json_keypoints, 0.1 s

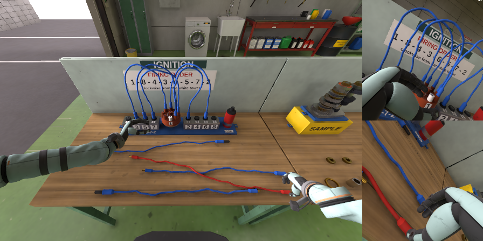R 325 -430 43, -2 -19 -98, 100 -10 0, 33, tips 13 17 104, 17 62 106, 3 62 106. L 527 148 186, 28 -93 -24, -96 -28 -6, 32, tips 13 -17 105, 17 -61 105, 4 -62 105. Base. Head 0 38. Camera 134 -1 611, 71 0 -70, 0 -100 0
{"right": {"points": [327.1, -407.0, 160.6, 298.7, -427.5, 42.8, 351.5, -432.6, 42.9], "thumb": [12.8, 16.6, 104.3], "index": [17.3, 62.2, 105.7], "middle": [3.1, 62.3, 105.5]}, "left": {"points": [492.6, 259.1, 214.0, 501.5, 140.4, 184.0, 551.5, 154.7, 187.2], "thumb": [13.0, -16.9, 104.6], "index": [17.5, -61.4, 105.3], "middle": [3.7, -61.7, 105.3]}, "base": [0.0, 0.0, 0.000], "head": [0.001, 0.672]}

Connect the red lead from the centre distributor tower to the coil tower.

{"right": {"points": [322.7, -407.0, 153.9, 294.1, -427.3, 36.1, 347.3, -432.6, 36.2], "thumb": [13.1, 16.2, 104.1], "index": [17.2, 62.6, 105.7], "middle": [3.2, 62.1, 105.5]}, "left": {"points": [492.5, 259.3, 213.9, 501.3, 140.5, 184.0, 551.5, 155.0, 187.2], "thumb": [13.1, -16.6, 104.7], "index": [17.5, -61.4, 105.4], "middle": [3.7, -62.0, 105.0]}}
